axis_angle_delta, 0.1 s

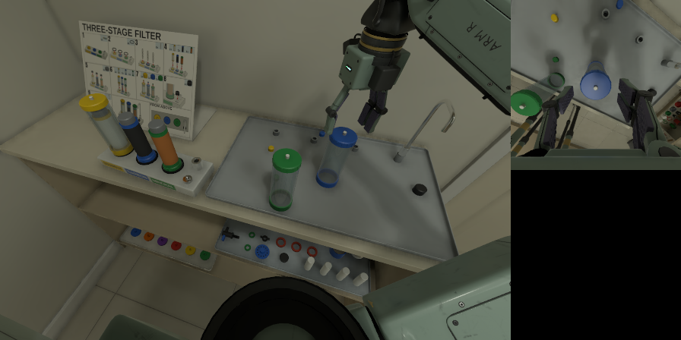R 647 -47 1043, 0 0 -100, 50 -86 0, 74. Base. Head 18 49. Camera 230 24 1326, 62 20 -75, 31 -95 0

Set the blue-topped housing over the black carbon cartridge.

position: 0.0 0.0 -1.5
base: 0.0 0.0 0.0
head: 0.0 -0.1
